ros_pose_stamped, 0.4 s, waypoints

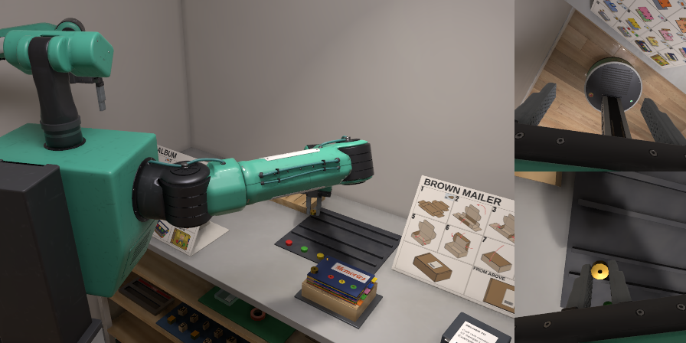R 640 -466 83, 1 0 -100, -5 -100 0, 21. L 454 212 470, 0 0 -100, 0 -100 0, 110. Base. Camera -703 -574 893, 87 20 -44, 22 -98 0
right_pose: {position: {x: 0.6405, y: -0.4665, z: 0.0830}, orientation: {x: -1.000, y: 0.024, z: -0.006, w: 0.001}}
right_gripper: {position: 0.0205}
left_pose: {position: {x: 0.4537, y: 0.2120, z: 0.4703}, orientation: {x: 1.000, y: 0.000, z: -0.001, w: 0.000}}
left_gripper: {position: 0.1100}
base: {forward: 0.0000, left: 0.0000, turn_left: 0.000}

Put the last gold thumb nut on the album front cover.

right_pose: {position: {x: 0.5550, y: -0.4890, z: 0.1233}, orientation: {x: -0.972, y: -0.234, z: -0.003, w: 0.002}}
right_gripper: {position: 0.0106}
left_pose: {position: {x: 0.4536, y: 0.2117, z: 0.4706}, orientation: {x: 1.000, y: 0.000, z: -0.002, w: 0.000}}
